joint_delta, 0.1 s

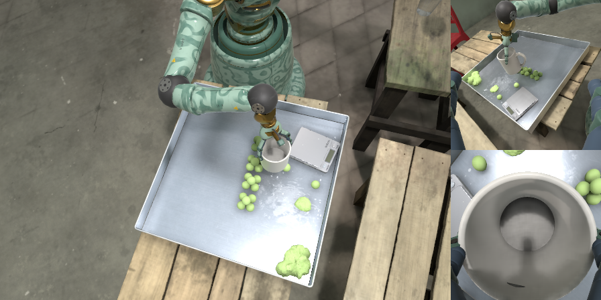R joints 82 50 -52 106 61 -95 134, 523 -202 170, 37 0 -93, 1 -100 0, 72, tips 0 -42 97, 0 42 97. L joints 77 42 2 99 126 -100 46, 406 182 411, -1 -96 -28, -94 10 -33, 83, tips 0 50 96, 0 -49 97. Torso joints 61. Camera 801 -388 982, -39 8 -92, 45 89 -11

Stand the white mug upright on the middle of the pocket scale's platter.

R508425477505478485513485t500535497i500448488
